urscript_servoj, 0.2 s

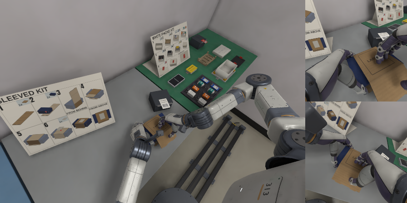R joints 62 65 -90 134 30 -64 98, 428 -181 104, -3 28 -96, 98 -17 -8, 54, tips 15 15 125, 21 82 126, 4 87 125, -12 87 122, -27 88 109. L joints 41 16 -67 94 33 -51 60, 501 -127 55, -17 -49 -85, -95 33 0, 96, tips 15 17 121, 21 -109 123, 4 -109 124, -13 -110 120, -28 -107 100. Torso joints 783. Base. Camera 358 177 789, 28 -53 -80, -77 -62 15
servoj([1.0820, 1.1375, -1.5751, 2.3466, 0.5177, -1.1254, 1.7038]) # right
rq_move(110) # right
set_thumb([0.015, 0.015, 0.125]) # right
set_index([0.021, 0.082, 0.126]) # right
set_middle([0.004, 0.087, 0.125]) # right
set_ring([-0.012, 0.087, 0.122]) # right
set_little([-0.027, 0.088, 0.109]) # right
servoj([0.7185, 0.2735, -1.1651, 1.6419, 0.5742, -0.8954, 1.0517]) # left
rq_move(0) # left
set_thumb([0.015, 0.017, 0.121]) # left
set_index([0.021, -0.109, 0.123]) # left
set_middle([0.004, -0.109, 0.124]) # left
set_ring([-0.013, -0.110, 0.120]) # left
set_little([-0.028, -0.107, 0.100]) # left
set_torso([0.783])
set_base([0.000, 0.000, 0.0000])

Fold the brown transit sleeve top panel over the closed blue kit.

servoj([0.9632, 1.1101, -1.6034, 2.3837, 0.1707, -1.2007, 1.8585]) # right
rq_move(85) # right
set_thumb([0.015, 0.007, 0.125]) # right
set_index([0.021, 0.087, 0.126]) # right
set_ring([-0.012, 0.088, 0.122]) # right
servoj([0.7195, 0.2725, -1.1661, 1.6381, 0.5787, -0.8948, 1.0487]) # left
rq_move(1) # left
set_thumb([0.014, 0.009, 0.123]) # left
set_index([0.020, -0.100, 0.126]) # left
set_ring([-0.012, -0.110, 0.120]) # left
set_base([0.000, 0.000, -0.0002])
